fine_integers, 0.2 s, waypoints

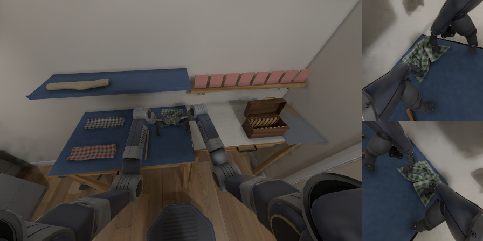R 601 -75 820, -10 2 -100, 93 36 -8, 81, tips 15 -1 125, 24 94 126, 6 96 125, -10 40 66, -21 39 60. L 598 73 820, -10 -3 -99, -93 36 8, 81, tips 15 0 124, 24 -94 125, 7 -96 125, -10 -40 66, -21 -39 59. Base. Head -6 49. Camera 110 -8 1443, 66 -7 -75, -10 -100 0
60081,-7484,81981,-17251,-25151,612,8077,1502,-71,12458,2364,9412,12571,628,9599,12530,-1007,3990,6625,-2109,3871,5991,59848,7283,81964,17237,-25063,-531,8061,1467,39,12397,2398,-9427,12548,683,-9617,12529,-1022,-4040,6556,-2142,-3871,5931,0,0,0,-993,8500

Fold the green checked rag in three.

59346,-7613,81599,-17568,-24875,782,8039,1510,-61,12461,2360,9431,12568,630,9565,12599,-1017,4004,6552,-2078,3863,5998,59200,7704,81543,17538,-24742,-810,8019,1475,29,12400,2391,-9462,12469,626,-9557,12593,-1030,-4052,6494,-2109,-3873,5929,-4,-10,1,-1005,8500
